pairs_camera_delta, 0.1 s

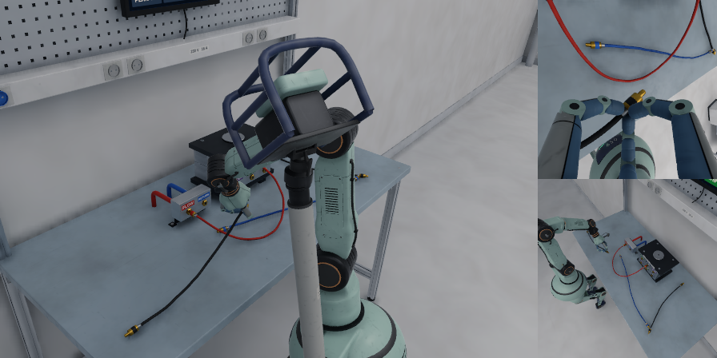R -82 101 1479, 20 48 85, 97 -21 -11, 8, tips 0 -13 133, 9 5 129, -10 7 134. Base. Camera 1009, 4 -86 -51

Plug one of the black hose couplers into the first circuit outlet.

position x=+0 y=+0 z=+0 rotation rx=-0.1 ry=+0.0 rz=+0.0 grip=-8 thumb thumb_x=+0 thumb_y=+5 thumb_z=-3 index index_x=-1 index_y=-1 index_z=+0 middle middle_x=+8 middle_y=-6 middle_z=-7 | base forward=-11 left=-30 turn_left=+0.0
